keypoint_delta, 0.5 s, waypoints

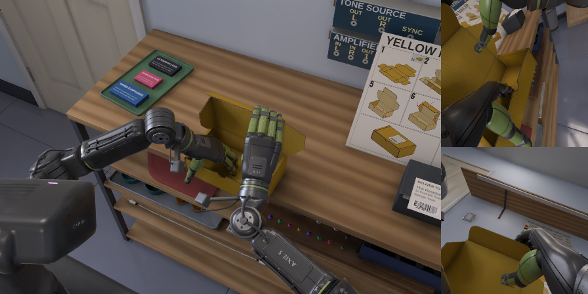R 40 739 677, 13 25 96, 16 -96 23, 72, tips 15 5 125, 20 94 125, 4 89 126, -13 89 122, -28 92 108. L -74 905 673, -4 100 0, -97 -4 -23, 96, tips 15 12 123, 21 -106 124, 4 -106 125, -13 -107 122, -28 -104 103. Base. Camera 1704, -4 76 65, 100 6 0

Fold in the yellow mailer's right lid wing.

R501442502460573436506561508t500483498i501512499m499518499r500518500l500513494 L502510500491494497491503497t500500500i500500500m501503501l500499500 B500500500
